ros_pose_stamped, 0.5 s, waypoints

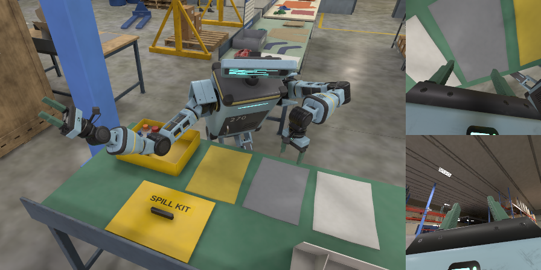R 386 -876 561, 13 -61 78, -98 4 19, 63. L 498 40 206, -1 0 -100, -97 -26 1, 85. Base. Camera 1257 -598 996, -77 23 -59, 29 96 -1
right_pose: {position: {x: 0.3864, y: -0.8757, z: 0.5610}, orientation: {x: 0.286, y: -0.165, z: 0.630, w: 0.703}}
right_gripper: {position: 0.0632}
left_pose: {position: {x: 0.4980, y: 0.0397, z: 0.2064}, orientation: {x: 0.793, y: -0.609, z: -0.002, w: 0.004}}
left_gripper: {position: 0.0850}
base: {forward: 0.0000, left: 0.0000, turn_left: 0.000}

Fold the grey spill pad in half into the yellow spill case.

right_pose: {position: {x: 0.4517, y: -0.9165, z: 0.4696}, orientation: {x: 0.426, y: 0.310, z: -0.002, w: 0.850}}
left_pose: {position: {x: 0.4979, y: 0.0396, z: 0.2062}, orientation: {x: 0.793, y: -0.609, z: -0.002, w: 0.004}}
base: {forward: -0.0001, left: 0.0000, turn_left: 0.000}
